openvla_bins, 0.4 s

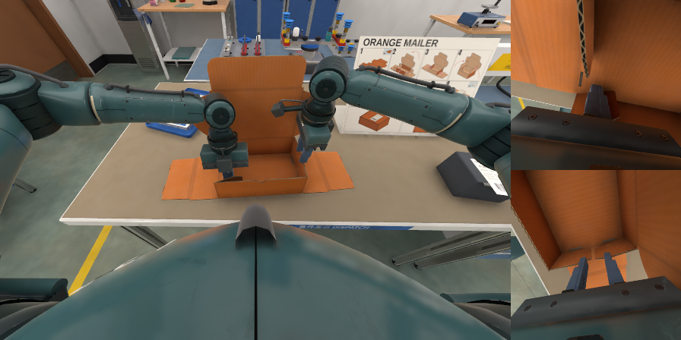R 131 -47 493, -1 57 82, -6 -82 57, 31. L -72 40 497, 2 79 62, 100 -6 4, 0. Base. Head 0 52. Camera 1238, 0 -62 -79

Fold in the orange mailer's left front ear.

128 128 128 128 128 128 74 102 109 131 138 128 129 1 128 128 128 128 128
